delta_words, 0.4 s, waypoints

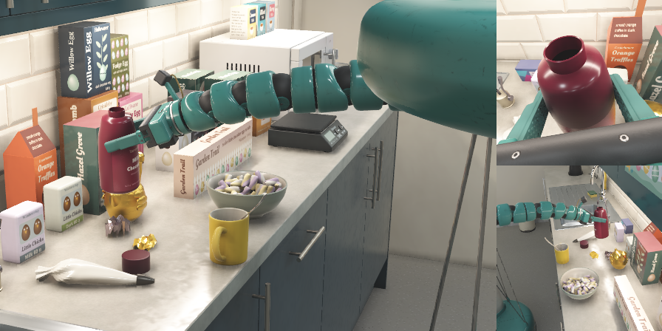R -252 409 1543, -91 36 19, 15 -14 98, 72. Camera 642, 1 29 96, 100 -2 0

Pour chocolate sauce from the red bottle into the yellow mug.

R left 11 up 17 near 32 tipaway 2 ccw 3 tipleft 2 close 5
